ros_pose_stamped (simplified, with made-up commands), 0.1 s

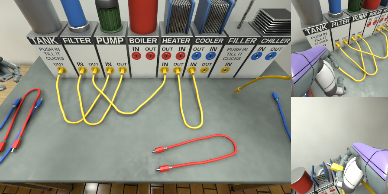R 523 -245 498, 40 58 -71, 83 -56 0, 3, tips 17 34 105, 18 58 109, 6 45 62, -10 43 56. L 425 403 191, -26 -41 -87, -96 18 21, 16, tips 17 -25 106, 17 -69 108, 6 -43 74, -10 -40 66. Base. Head 0 52. Camera 143 0 501, 62 0 -79, 0 -100 0
right_pose: {position: {x: 0.5230, y: -0.2454, z: 0.4981}, orientation: {x: -0.817, y: -0.432, z: -0.337, w: 0.179}}
right_gripper: {position: 0.0025}
right_thumb: {thumb_x: 0.0172, thumb_y: 0.0343, thumb_z: 0.1054}
right_index: {index_x: 0.0182, index_y: 0.0584, index_z: 0.1088}
right_middle: {middle_x: 0.0062, middle_y: 0.0453, middle_z: 0.0623}
right_ring: {ring_x: -0.0100, ring_y: 0.0433, ring_z: 0.0556}
left_pose: {position: {x: 0.4249, y: 0.4025, z: 0.1911}, orientation: {x: 0.637, y: -0.728, z: 0.072, w: 0.244}}
left_gripper: {position: 0.0158}
left_thumb: {thumb_x: 0.0170, thumb_y: -0.0251, thumb_z: 0.1060}
left_index: {index_x: 0.0170, index_y: -0.0686, index_z: 0.1080}
left_middle: {middle_x: 0.0060, middle_y: -0.0433, middle_z: 0.0741}
left_ring: {ring_x: -0.0103, ring_y: -0.0401, ring_z: 0.0661}
base: {forward: 0.0000, left: 0.0000, turn_left: 0.000}
head: {pan: 0.000, tilt: 0.906}

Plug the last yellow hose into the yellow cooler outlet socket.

right_pose: {position: {x: 0.5225, y: -0.2458, z: 0.4983}, orientation: {x: -0.817, y: -0.432, z: -0.337, w: 0.179}}
right_gripper: {position: 0.0000}
right_thumb: {thumb_x: 0.0215, thumb_y: 0.0593, thumb_z: 0.0903}
right_index: {index_x: 0.0251, index_y: 0.0314, index_z: 0.0858}
right_middle: {middle_x: 0.0063, middle_y: 0.0448, middle_z: 0.0619}
right_ring: {ring_x: -0.0100, ring_y: 0.0432, ring_z: 0.0557}
left_pose: {position: {x: 0.4245, y: 0.4022, z: 0.1914}, orientation: {x: 0.637, y: -0.728, z: 0.072, w: 0.244}}
left_thumb: {thumb_x: 0.0171, thumb_y: -0.0252, thumb_z: 0.1059}
left_index: {index_x: 0.0169, index_y: -0.0684, index_z: 0.1080}
left_middle: {middle_x: 0.0057, middle_y: -0.0435, middle_z: 0.0738}
left_ring: {ring_x: -0.0103, ring_y: -0.0401, ring_z: 0.0662}
base: {forward: -0.0001, left: -0.0002, turn_left: 0.000}
head: {pan: 0.002, tilt: 0.906}
